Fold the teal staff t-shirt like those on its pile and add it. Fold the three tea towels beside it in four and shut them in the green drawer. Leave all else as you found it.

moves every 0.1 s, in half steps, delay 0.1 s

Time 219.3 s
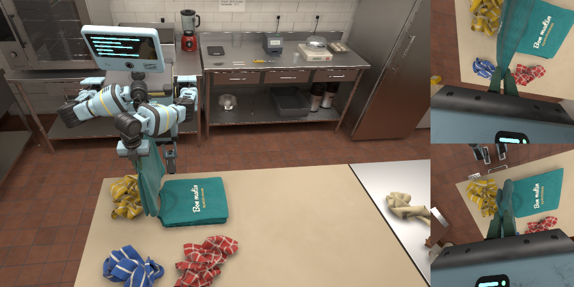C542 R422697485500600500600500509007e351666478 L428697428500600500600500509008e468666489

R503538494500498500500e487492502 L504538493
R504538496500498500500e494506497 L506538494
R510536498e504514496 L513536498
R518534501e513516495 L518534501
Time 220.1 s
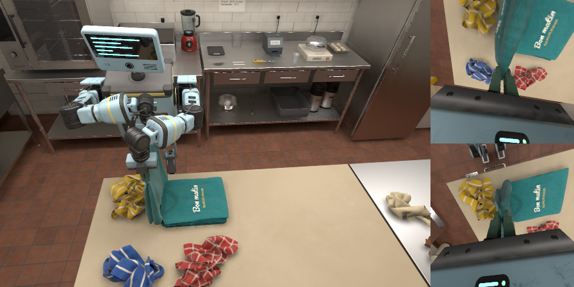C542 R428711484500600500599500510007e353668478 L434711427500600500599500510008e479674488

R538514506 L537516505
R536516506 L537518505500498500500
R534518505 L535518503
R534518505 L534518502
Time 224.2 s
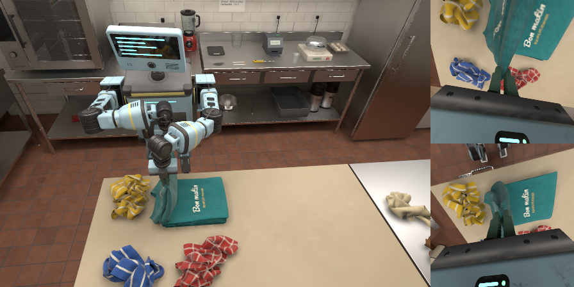C542 R446721486500600500599500511007e371673477 L452721429500600500599500511008e499679489

R470498499 L469498498 B500514501
R472498498 L473498496500500500500 B500513501
R474500498e475496501 L474502498 B500512501
R477500498e476494502 L476500499 B501511501
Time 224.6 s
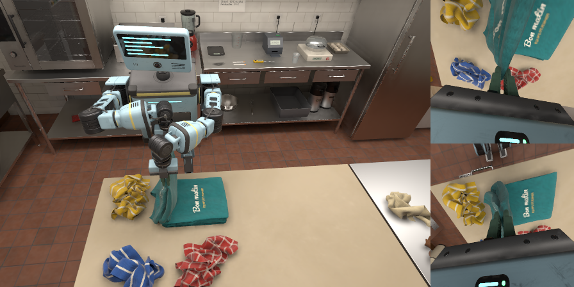C542 R446721486500600500599500511007e371674477 L453721429500600500599500511008e499679489

R480500498 L480500498 B501510500
R483500498 L482498496 B500509500
R484502499 L484502499 B500507500
R486498500 L486498500 B500506501
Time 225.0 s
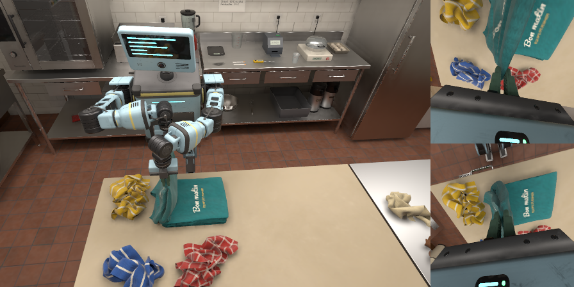C542 R446721486500600500599500511007e371673478 L453721429500600500599500511008e498679490

R489498500 L490498499 B500505501
L494500500
L497500500 B500501500
R497500500
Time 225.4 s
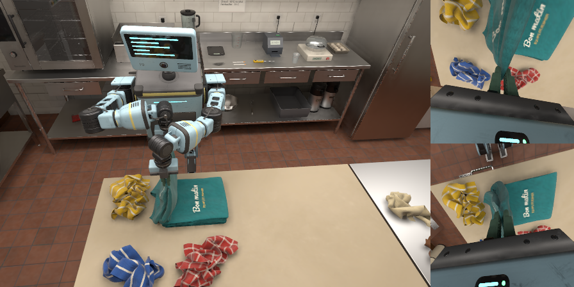C542 R447721486500600500599500511007e371674478 L453721429500600500599500511008e498678490

hold
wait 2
L500500500
hold
hold
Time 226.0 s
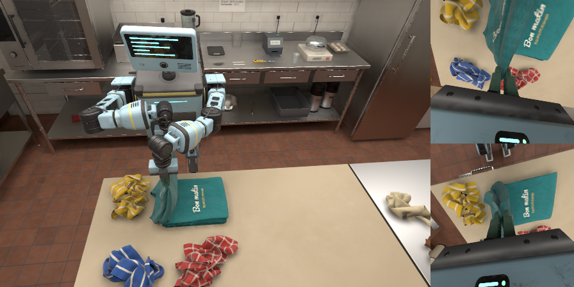C542 R446721486500600500599500511007e371674478 L452721429500600500599500511008e498678490

L501500501
R507504501 L507504501
R517508502 L516508501
R527514504 L527514501
R534518505 L535518503
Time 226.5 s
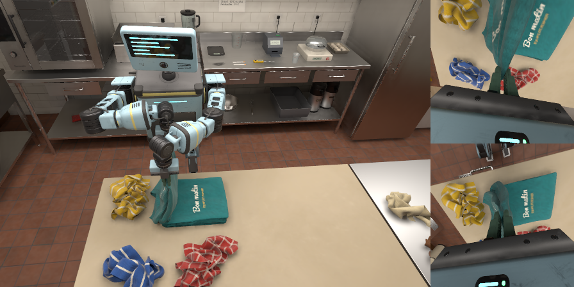C542 R448722486500600500599500511007e373674478 L454722430500600500599500511008e501679490

R535520503 L535520503
R534520505 L535520503
R534520505 L534520502
R534522505 L535522503
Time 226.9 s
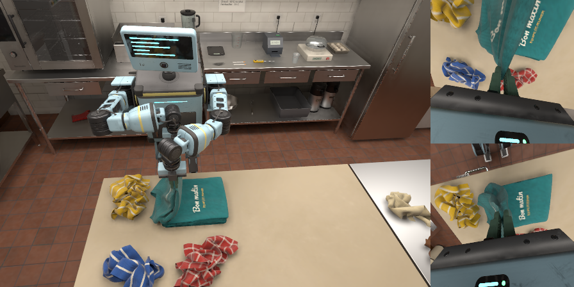C542 R456726487500600500599500511007e380676477 L462726430500600500599500511008e510681490

R534522505 L534524505
R534522505 L533524503
R531524505 L531524502
R531526505 L531524502
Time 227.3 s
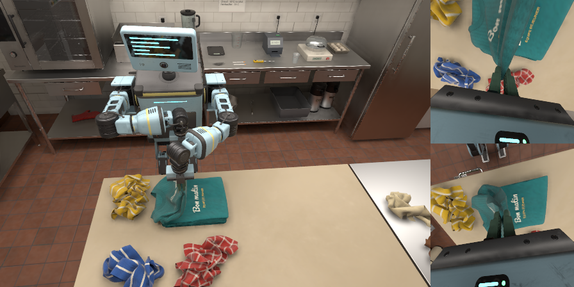C542 R463731488500600500599500511007e388679477 L469731431500600500599500511008e518684490

R531526505 L533524503
R531526505 L533526503
R531526505 L530528503
R530526503 L530526503
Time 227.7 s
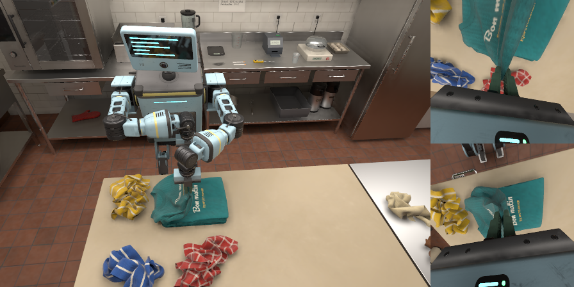C542 R470737489500600500599500511007e395682478 L476737432500600500599500511008e525687491

R528526505 L531526502
R528526505e527508506 L528528502
R530528503 L528528502
R530528503 L528526502
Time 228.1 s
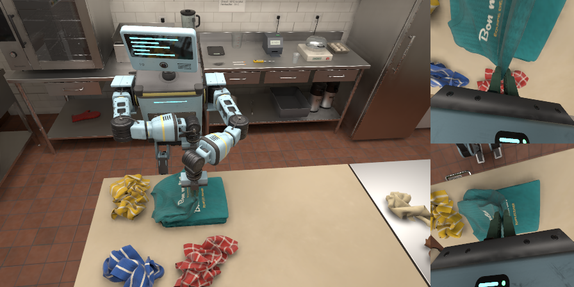C542 R477743489500600500599500511007e402685479 L483743433500600500599500511008e531691493

R528530505 L530528503
R528526505 L527528504
R521522504 L521522501
R514516502 L516516501
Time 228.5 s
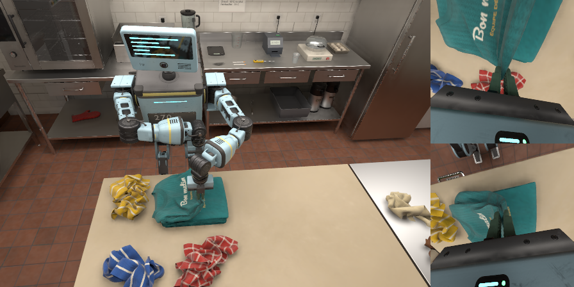C542 R483750490500600500599500511007e408689480 L489750433500600500599500511008e536694495

R507508501 L507508501
hold
hold
hold
hold
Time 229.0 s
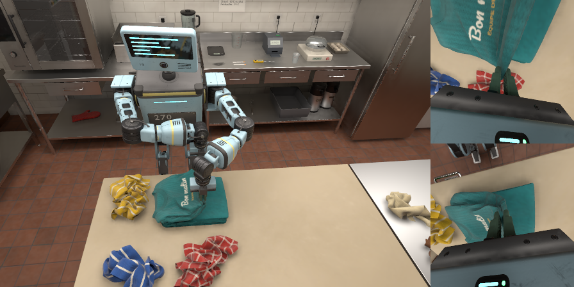C542 R485752490500600500599500511007e410690481 L491752434500600500599500511008e537695495

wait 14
R497500500 L499500499 B500501500
R494500500 L494500497 B500503500
R492500500 L491500497 B500504500
R492500500 L490500499 B500505500
R487500499 L487500499 B500507500
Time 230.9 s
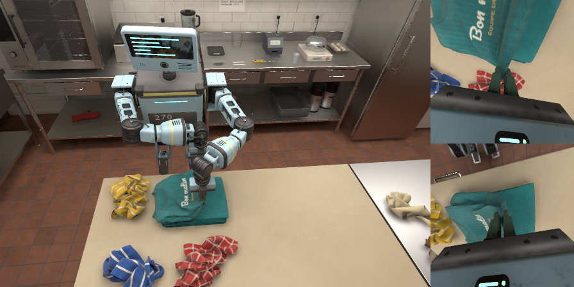C542 R485752490500600500599500511007e410690481 L491752433500600500599500511008e537695495

R484500499 L486500498 B500508500
R483500498 L483500498 B500509500
R480500498 L480500498 B500510500
R477500498 L477500498 B500511500
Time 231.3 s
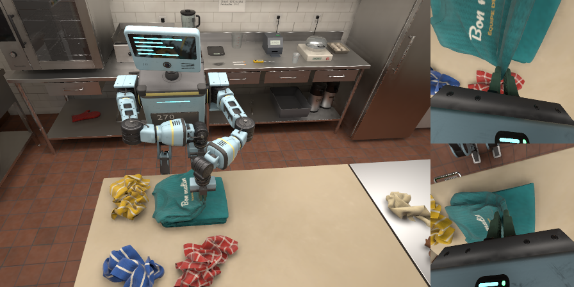C542 R485752490500600500599500511007e410690480 L491752433500600500599500511008e538695494

R476500496 L476500496 B500512500
R474500498 L474500495 B500513500
R473500496e473492494 L473500496 B499514500
R472500495 L470500497 B499515500
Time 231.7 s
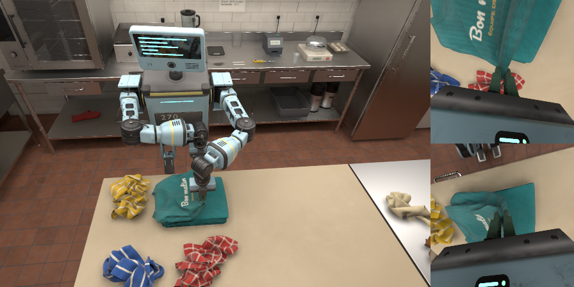C542 R485752490500600500599500511007e410689479 L491752433500600500599500511008e539695493

R470498497 L470500497 B500515500
R467500497 L469500495 B500516501
R467500494 L467500494 B500516501
R469500495 L467498497 B500516500
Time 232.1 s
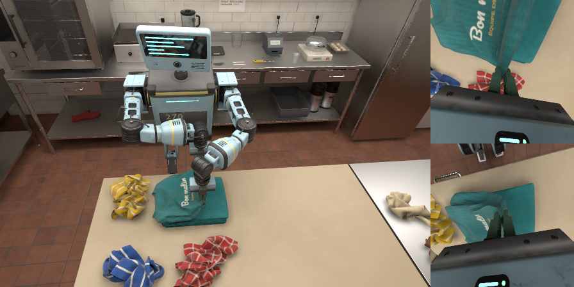C542 R485752490500600500599500511007e410689479 L491752433500600500599500511008e540695493

R467500497 L467498497 B500517500
R467500497 L469500495 B500517500
R467500497 L469500495 B500516500
R469500495 L469500495500502500500 B500516500
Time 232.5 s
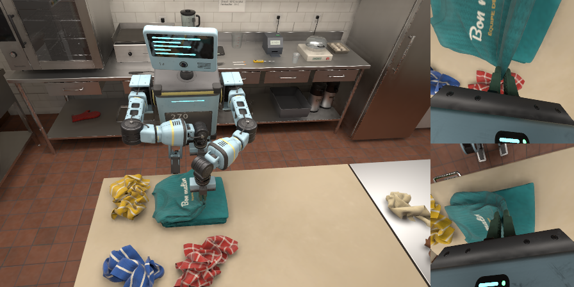C542 R485752490500600500599500511007e410689478 L491752433500600500599500511008e541695492

R469500495 L467500497 B500516500
R470500497 L470500497 B499515500
R472500498 L472500495 B499514500
R472500498e472492501 L470500497 B500514500
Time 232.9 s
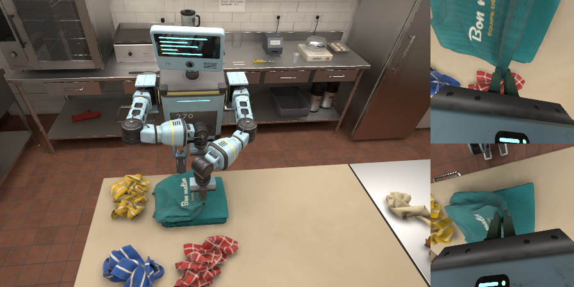C542 R485752490500600500599500511007e410689479 L491752433500600500599500510008e540695493

R473500496 L473500496 B500513500
R476500496 L477500495 B500512500
R477500498 L477500498 B500511500
R480498498 L479498499 B500511500
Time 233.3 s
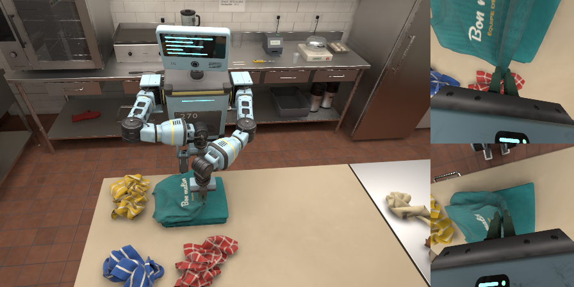C542 R485752490500600500599500511007e410688480 L491752433500600500599500510008e539695493

R483500498 L482500496 B500509500
R486500498 L486500498 B500508500
R486500498 L486500498 B500507500
R487500499 L487500499 B500505500
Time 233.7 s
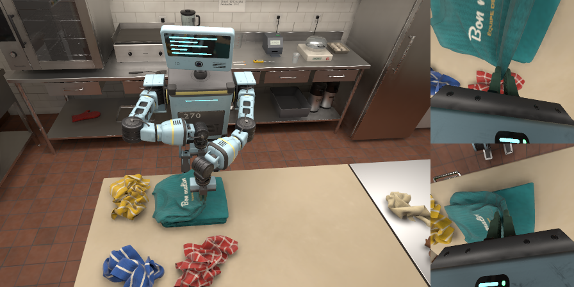C542 R485752490500600500599500511007e410688481 L491752433500600500599500510008e539695494

R492500500 L493500499 B500504500
R494500500 L496500499
L497500500
hold
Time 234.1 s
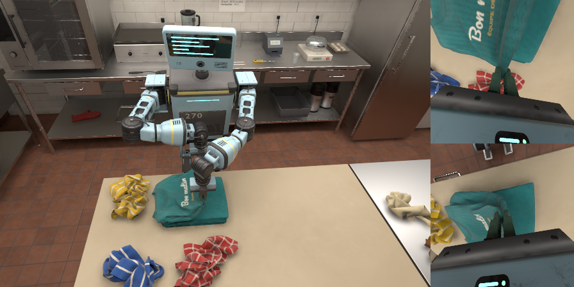C542 R485752490500600500599500511007e410688481 L491752433500600500599500510008e538695494

hold
hold
hold
hold
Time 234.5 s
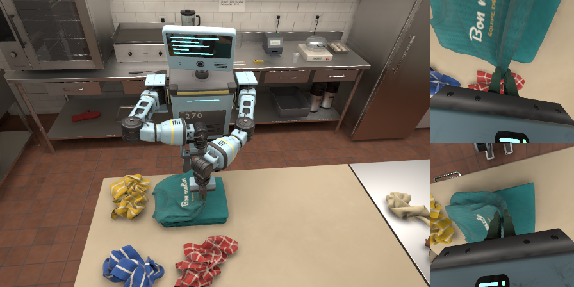C542 R485752490500600500599500511007e410688481 L491752434500600500599500510008e538695494

hold
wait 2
R506504500 L507504501
R513510501500500503500 L514510502500500503500
R521516504500500506500 L521516501499500507500
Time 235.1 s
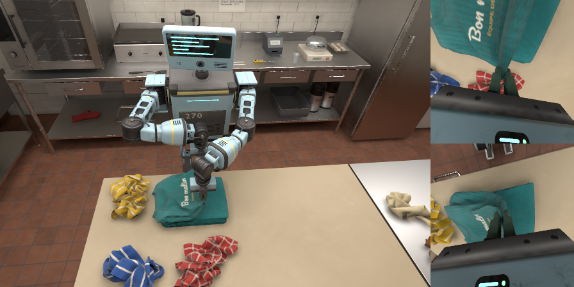C542 R486752490499600500599501511007e411688481 L492752434500600500599500510008e539695494

R527518504499500507500 L527518501499500507500
R528520505499500507500 L530518503499500507500
R528520505499500507500 L527520504500500508500
R527520504499502507500 L527522504500500508500
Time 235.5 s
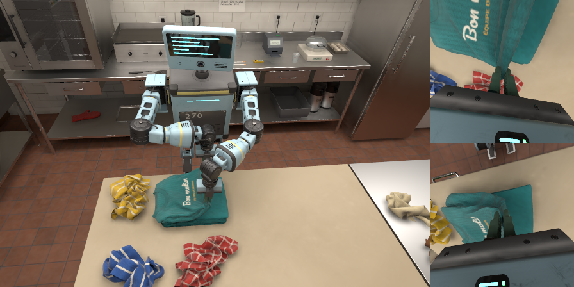C542 R491757491494600500599506511007e419690480 L498757434494600499599506510008e549698494

R527522504499502507500 L526522502499500507500
R527524504499500507500 L527522504499500507500
R526522505499500510500 L526522502499500510500
R526522505499500510500 L526522502499500513500
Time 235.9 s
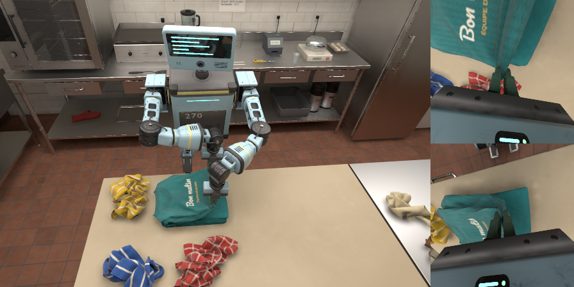C542 R497762492488599499599512511007e429693481 L504762435488599499599512510008e558702495

R526522505499500510500 L526524502499500513500
R524524504499500510500 L526524502499500510500
R524524504499500510500 L523524502499500510500
R524524504499500510500 L523524502497500511500
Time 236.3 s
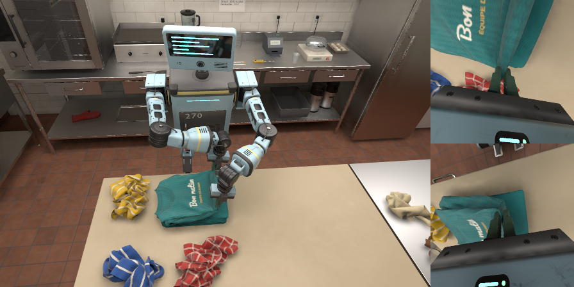C542 R503767492480598498597520510007e439695482 L509767436480598498597520510008e566706497

R521524504497500511500 L523524502499500513500
R521526504497500511500 L523526502500500511500
R521526504499500513500 L521526501497498511500
R520528502499500513500 L520528502497500511500
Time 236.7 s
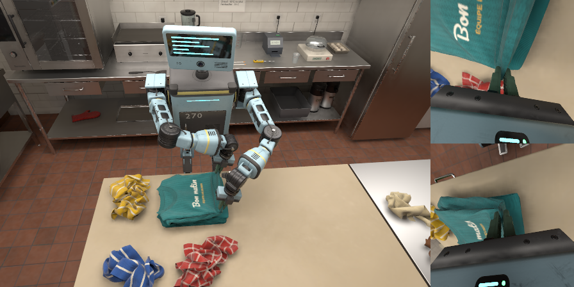C542 R508773493471596497595529510007e449699485 L514773436471596497595529510008e573711500

R518526504497500511500 L518528501499500513500
R514522502497500509500 L514522500499500510500
R511516503500500506500e526504513 L510516501499500507500
R504508501500500503500
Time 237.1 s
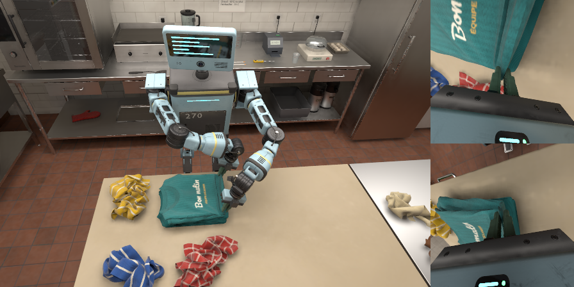C542 R511778493464593496593537510007e458703489 L518778436464593496593536510008e578715503

L503504500
hold
hold
hold
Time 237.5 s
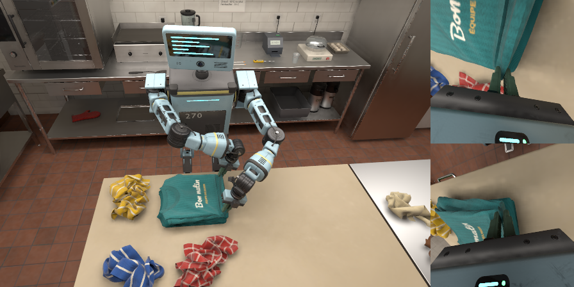C542 R512779493463593496592537510007e460703490 L518779436463593496592537510008e579716503

hold
hold
hold
hold
R501500501
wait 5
R500506500 L500506500
R503514500 L500512500
R503516500 L501516499
R503514500499498501521 L503514497501500501520
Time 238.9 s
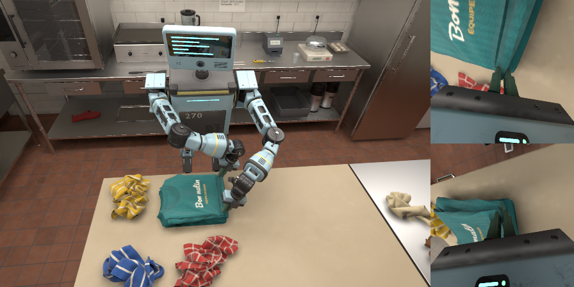C542 R512780493463593496592537510007e461704490 L518780437463593496592537510008e578717504

R507508501 L506508500
R511500503 L510500501500500500500
R510498501e503514503 L510498501
Re493526502
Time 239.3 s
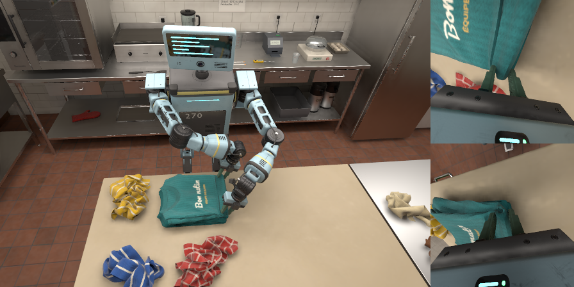C542 R513782494462593495592538510028e463705492 L519782436463593496592538510028e578718504

R500500497500502500517e490530502 L500500500500500500517
R504496498e497518503 L503496500
R510498501 L511498503
R511498503 L511498503
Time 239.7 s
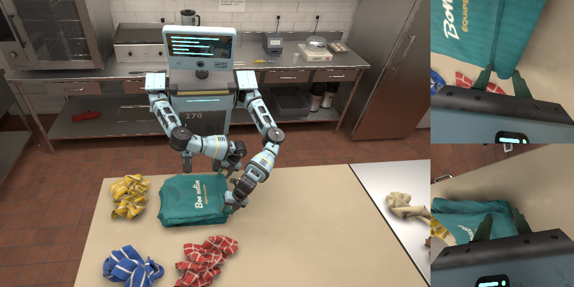C542 R514782494462593496592538510045e462710492 L520781436463593496592538510045e579718504

hold
hold
hold
hold
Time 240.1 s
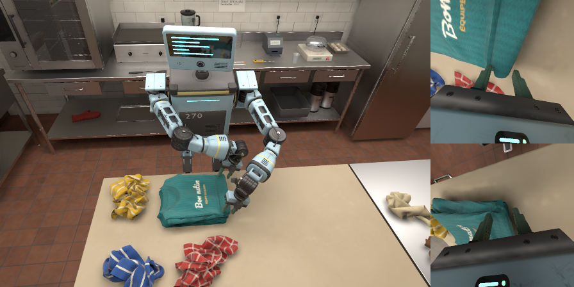C542 R516781494462593496592538510045e463710493 L522781437463593496592538510045e580718504

hold
R500486500501500493500 L503488500500500494500
R503472500502500486500 L506474500501500487500
R501460499504500479500 L510458501502500483500
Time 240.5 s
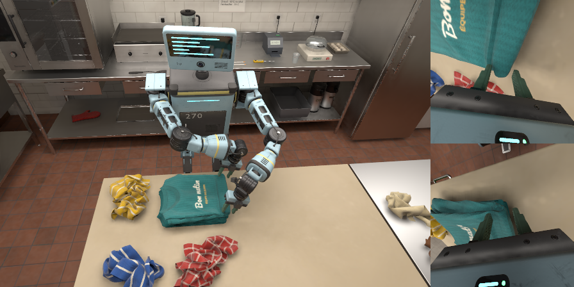C542 R516779494466594496593535510045e462710492 L522779437465594496593535510045e580717504

R500452500505500474500 L514452502502500480500
R494446500504500476500 L520446502502500480500
R489448500502500483500 L521446507501500482500
R476450499503500489500e451472481 L524448506502500486500
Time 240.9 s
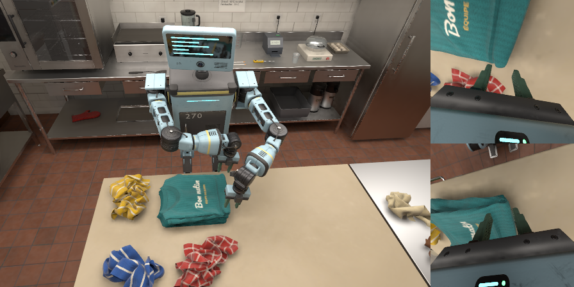C542 R515768494483598498598517511045e451705486 L526768437479598498597521510045e580709502

R465452499503500491500 L526450508503500489500
R455458498501500493500 L528454508501500490500
R448464497501500493500 L529462511501500493500
R445468497501500496500 L527466509501500493500
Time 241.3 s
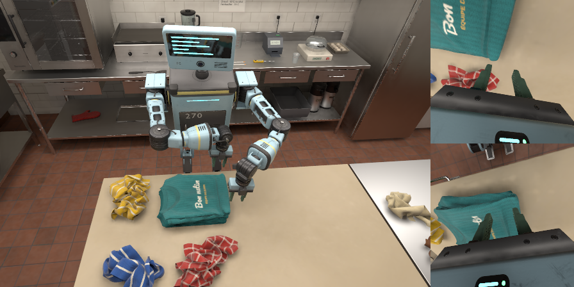C542 R507758494490599499599510511045e439700482 L532758439488599498599512511045e583701502

R442472497501500496500 L526468508501500493500
R439476497501500496500 L526472508501500493500
R438478499501500496500 L527476509501500493500
R438482499501500496500e429488502 L528480508
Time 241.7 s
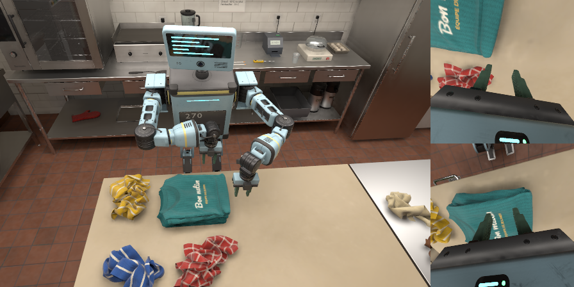C542 R493752493494600500599506511045e424698481 L537751441493600499599507511045e586697503

R439486497501500496500e429488505 L528484508501500496500
R438488496501500496500 L527484509500500494500
R435490496 L527486509501500493500
R435490499500500497500 L526486508
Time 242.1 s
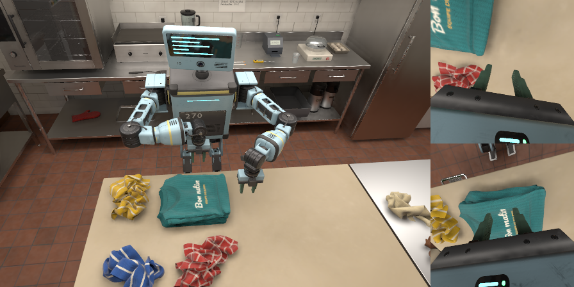C542 R480749493498600500599502511045e408696482 L544747443497600499599503511045e590695505

R438494499500500497500 L526490508501500496500
R449496498501500499500 L521494507
R463498498501500499500 L514496505500500497500
R482500499 L509498503
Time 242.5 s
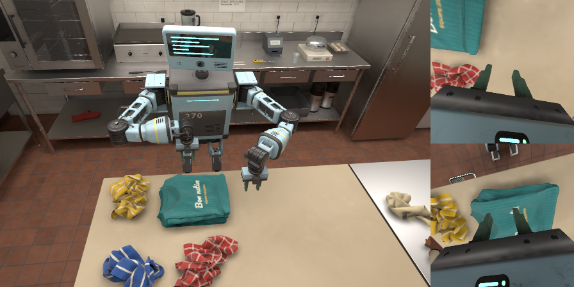C542 R467748493500600500599500511045e393696486 L549745444499600500599501511045e593693507

hold
hold
hold
R493508507500500500497
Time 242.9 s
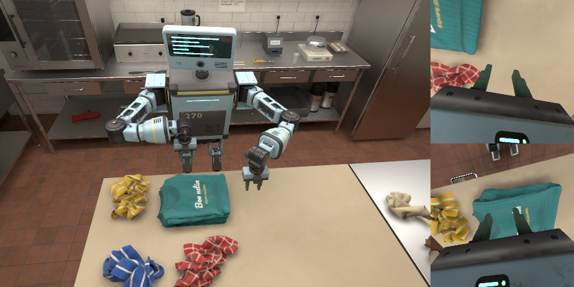C542 R466748493500600501599500511045e390696487 L549745445500600500599500511045e594693508

R486518517500500500494
R479530527
R475538535500500500495
R474542536
